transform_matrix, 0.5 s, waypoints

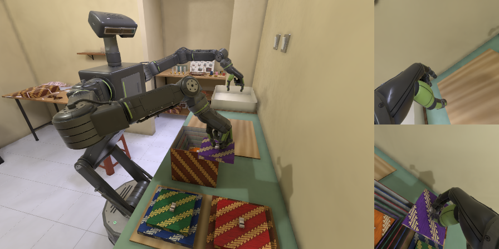R 554 -231 244, 2 -2 -100, 100 3 2, 9, tips 15 35 124, 24 60 125, 6 59 125, -10 40 58, -21 38 54. L 603 350 280, 1 0 -100, -100 -1 -1, 43, tips 15 -7 125, 15 -86 126, 6 -44 75, -10 -40 66, -21 -39 60. Base. Camera 574 -729 581, -22 85 -47, 97 25 0
right matrix: -0.029 0.999 0.024 0.554 0.999 0.029 -0.020 -0.231 -0.021 0.024 -0.999 0.244; gripper: 0.009; thumb: 0.015 0.035 0.124; index: 0.024 0.060 0.125; middle: 0.006 0.059 0.125; ring: -0.010 0.040 0.058; little: -0.021 0.038 0.054
left matrix: 0.006 -1.000 0.005 0.603 -1.000 -0.006 -0.001 0.350 0.001 -0.005 -1.000 0.280; gripper: 0.043; thumb: 0.015 -0.007 0.125; index: 0.015 -0.086 0.126; middle: 0.006 -0.044 0.075; ring: -0.010 -0.040 0.066; little: -0.021 -0.039 0.060
base: 0.000 0.000 0.000

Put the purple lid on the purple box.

right matrix: -0.034 0.999 0.040 0.485 0.999 0.036 -0.036 -0.139 -0.037 0.039 -0.999 0.266; gripper: 0.000; thumb: 0.016 0.051 0.119; index: 0.022 0.053 0.123; middle: 0.006 0.051 0.121; ring: -0.010 0.040 0.057; little: -0.020 0.039 0.053
left matrix: 0.006 -1.000 0.005 0.603 -1.000 -0.006 0.000 0.350 0.000 -0.005 -1.000 0.280; gripper: 0.042; ring: -0.010 -0.040 0.067
